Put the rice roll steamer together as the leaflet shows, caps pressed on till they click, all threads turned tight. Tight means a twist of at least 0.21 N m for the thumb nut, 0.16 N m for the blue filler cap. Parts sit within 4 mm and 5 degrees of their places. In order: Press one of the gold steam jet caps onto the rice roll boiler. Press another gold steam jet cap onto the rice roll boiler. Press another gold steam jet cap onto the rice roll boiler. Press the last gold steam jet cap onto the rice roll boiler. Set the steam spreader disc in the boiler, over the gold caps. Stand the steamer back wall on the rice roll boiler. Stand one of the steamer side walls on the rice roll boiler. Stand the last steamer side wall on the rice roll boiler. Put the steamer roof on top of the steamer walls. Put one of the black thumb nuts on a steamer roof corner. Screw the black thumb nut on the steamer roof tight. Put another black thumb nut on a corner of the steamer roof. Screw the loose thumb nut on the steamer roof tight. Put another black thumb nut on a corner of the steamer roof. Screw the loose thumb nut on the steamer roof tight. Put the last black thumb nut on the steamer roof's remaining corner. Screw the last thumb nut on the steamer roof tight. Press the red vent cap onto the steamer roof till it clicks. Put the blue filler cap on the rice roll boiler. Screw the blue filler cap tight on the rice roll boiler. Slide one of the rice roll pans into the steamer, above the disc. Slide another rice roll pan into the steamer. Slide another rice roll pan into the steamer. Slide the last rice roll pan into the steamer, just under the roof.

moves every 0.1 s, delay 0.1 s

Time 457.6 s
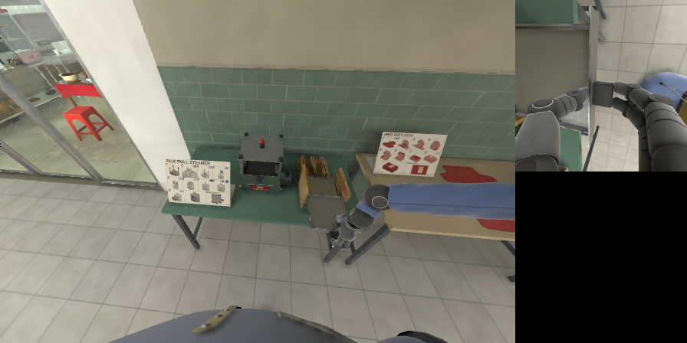C545 R596705341502598520491520403035t500472676i515529677m485529678e683565290

R475494455
R461493473
R451492493
R446492505
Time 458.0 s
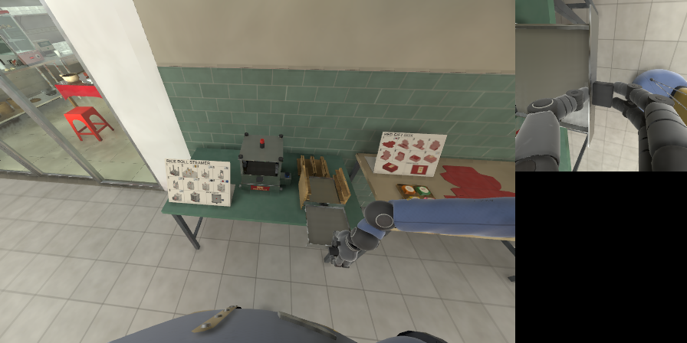C545 R586703323502598521491521403035t500472676i515529677m485529678e682570292

R447492509
R449492510
R450492509
R449492509e445502555
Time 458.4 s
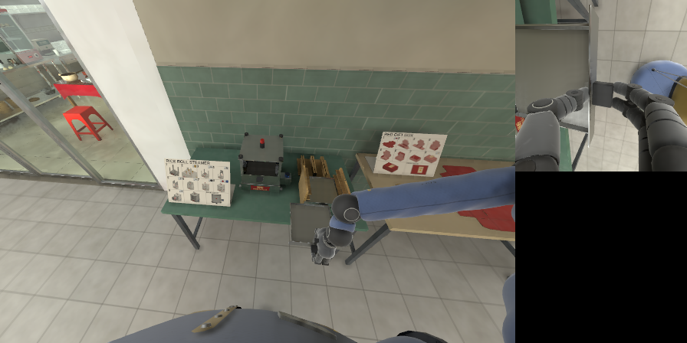C546 R565701325502598520491520402035t500472676i515529677m485529678e664574318

R448491510
R447491511
R446491512502500499500
R447492516e436488542
